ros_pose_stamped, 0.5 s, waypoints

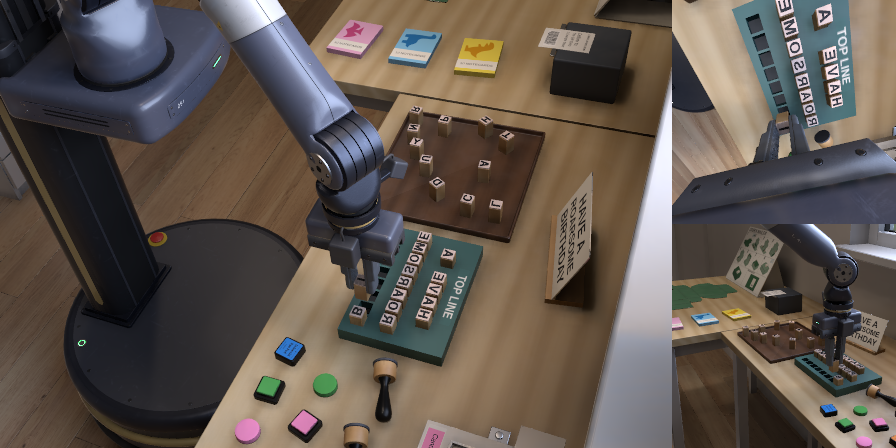R 559 -245 78, 1 1 -100, 100 -1 1, 17. Base. Camera 850 -839 869, -33 62 -72, 92 37 -10
pose: {position: {x: 0.5594, y: -0.2454, z: 0.0779}, orientation: {x: 0.711, y: 0.704, z: 0.004, w: 0.001}}
gripper: {position: 0.0168}
base: {forward: 0.0000, left: 0.0000, turn_left: 0.000}

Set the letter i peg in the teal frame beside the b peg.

pose: {position: {x: 0.5593, y: -0.2466, z: 0.0531}, orientation: {x: 0.711, y: 0.703, z: 0.005, w: 0.001}}
gripper: {position: 0.0000}
base: {forward: -0.0004, left: 0.0002, turn_left: 0.000}
